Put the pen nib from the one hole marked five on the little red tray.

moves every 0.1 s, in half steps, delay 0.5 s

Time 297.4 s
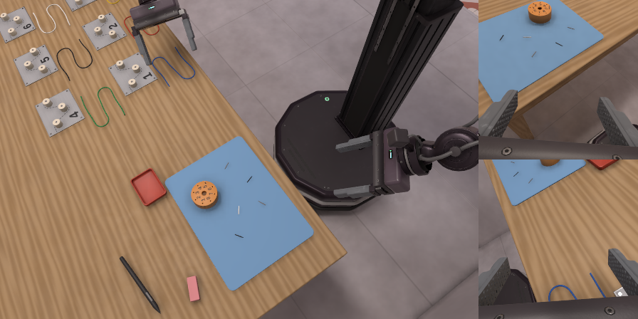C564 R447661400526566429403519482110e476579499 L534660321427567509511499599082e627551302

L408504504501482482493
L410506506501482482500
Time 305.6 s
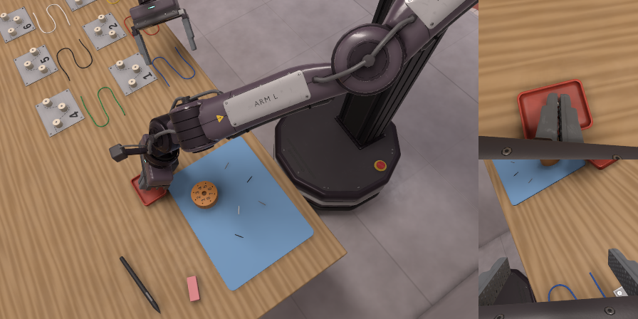C564 R447661400526566429403519482110e476579499 L432681323450585485472500596002e541595336

hold
hold
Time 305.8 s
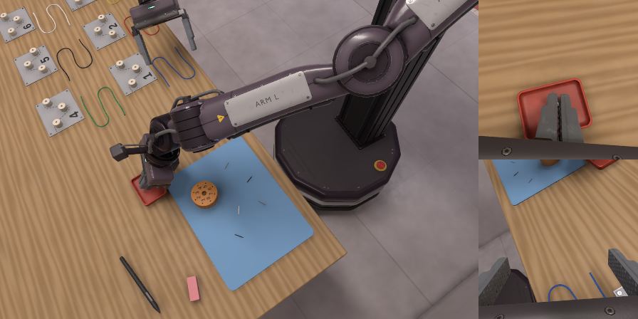C564 R447661400526566429403519482110e476579499 L433681323450585485472500596002e541595336

hold
hold
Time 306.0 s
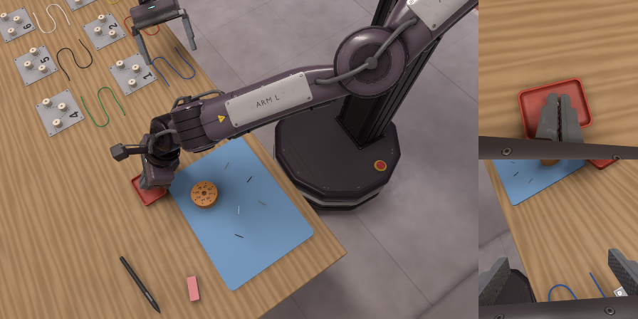C564 R447661400526566429403519482110e476579499 L433681323450585485472500596002e541595336

hold
L506490501
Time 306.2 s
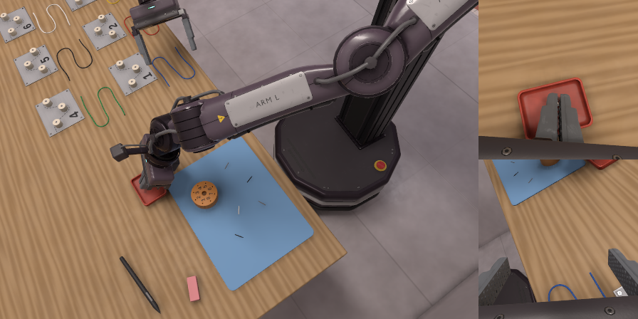C564 R447661400526566429403519482110e476579499 L433681323450585485472500596002e541595337

L506480501
L510466500
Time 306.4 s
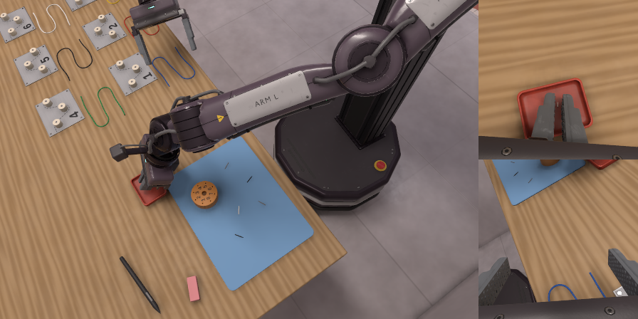C564 R447661400526566429403519482110e476579499 L433681323450585485472500596020e541595336

L514446502
L518434503
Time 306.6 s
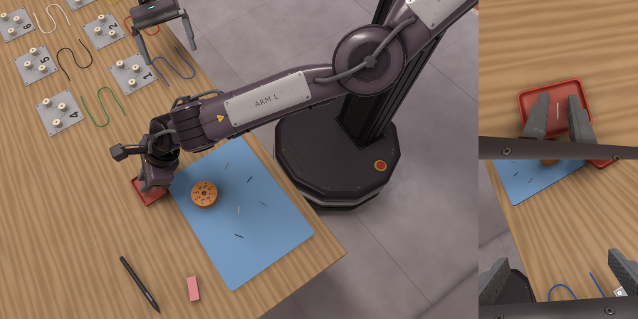C564 R447661400526566429403519482110e476579499 L433681323450585485472500596020e541595336

L523432507e527502473
L529436507
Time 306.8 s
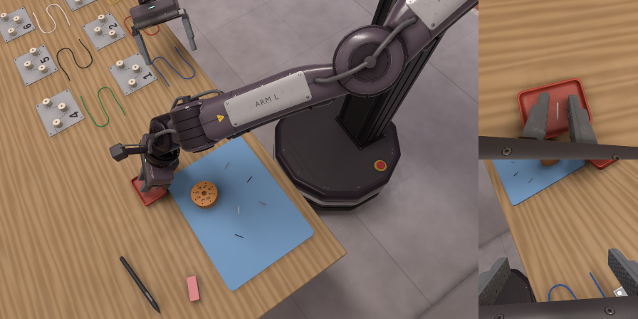C564 R447661400526566429403519482110e476579499 L433680324450585485472500596020e542595335

L535438508
L530448509
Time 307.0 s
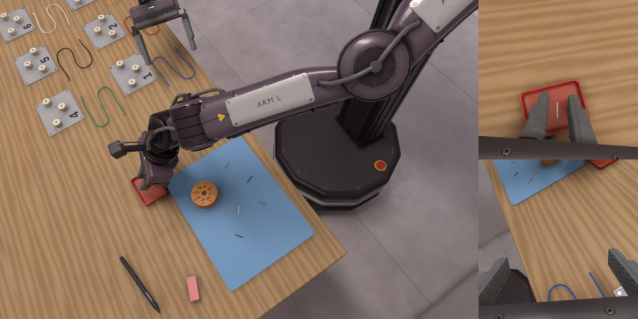C564 R447661400526566429403519482110e476579499 L433675324450585485472500596020e545595331

L522466505
L513482503
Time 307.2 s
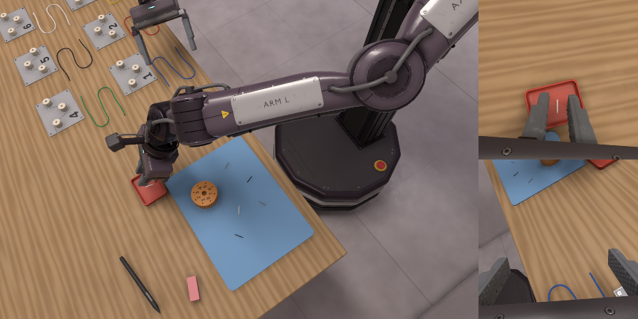C564 R447661400526566429403519482110e476579499 L435668324450585485472500596020e548595327

L507492502
hold
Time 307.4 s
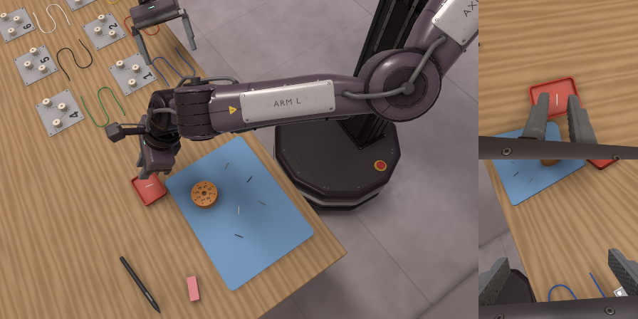C564 R447661400526566429403519482110e476579499 L438661325450585485472500596020e552596324

hold
hold
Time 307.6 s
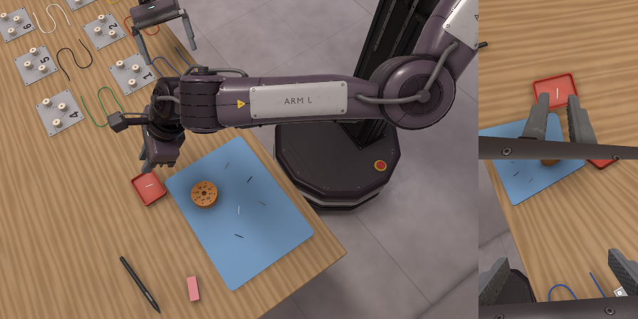C564 R447661400526566429403519482110e476579499 L441656326450585485472500596020e554596322

hold
L502500499
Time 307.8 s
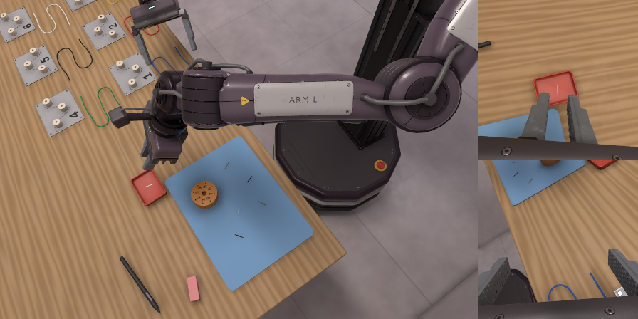C564 R447661400526566429403519482110e476579499 L442654326450585485472500596020e554596322

hold
hold
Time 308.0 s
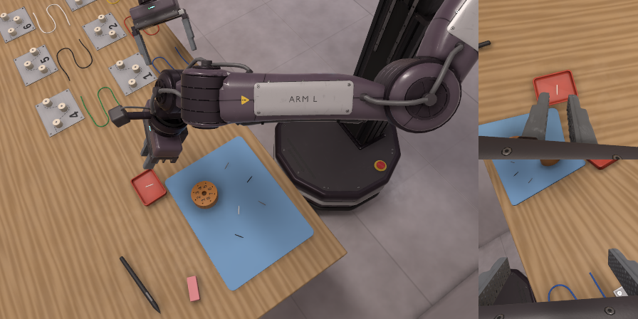C564 R447661400526566429403519482110e476579499 L442654326450585485472500596020e554596322

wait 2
L503498500
hold
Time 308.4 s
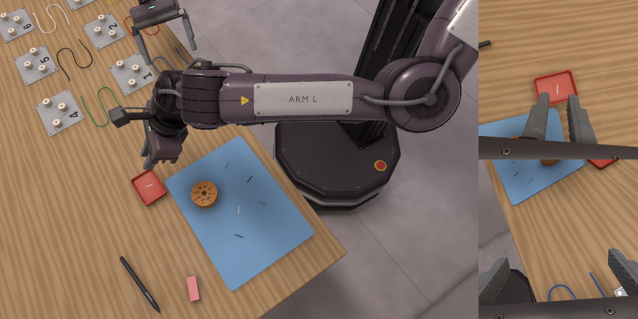C564 R447661400526566429403519482110e476579499 L442655326450585485472500596020e554596322

hold
hold
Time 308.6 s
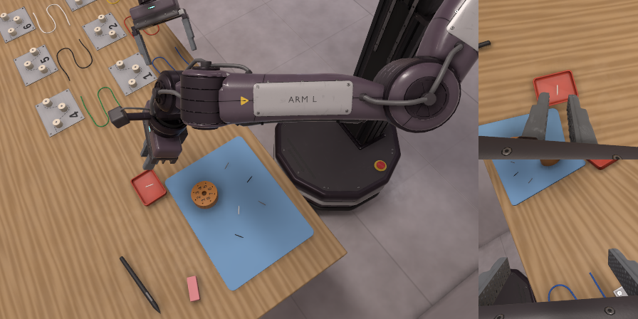C564 R447661400526566429403519482110e476579499 L442655326450585485472500596020e554596322

hold
hold
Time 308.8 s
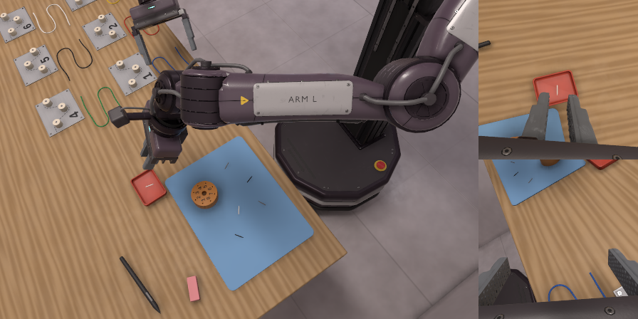C564 R447661400526566429403519482110e476579499 L442655326450585485472500596020e554596322

hold
hold
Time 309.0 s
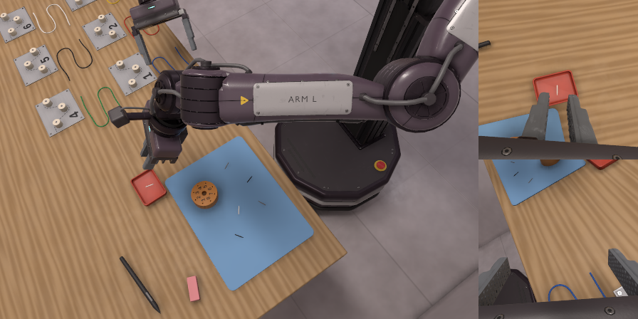C564 R447661400526566429403519482110e476579499 L442655326450585485472500596020e554596322

hold
hold
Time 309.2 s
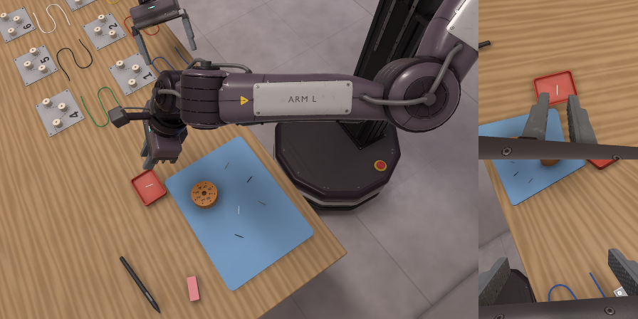C564 R447661400526566429403519482110e476579499 L442655326450585485472500596020e554596322

done
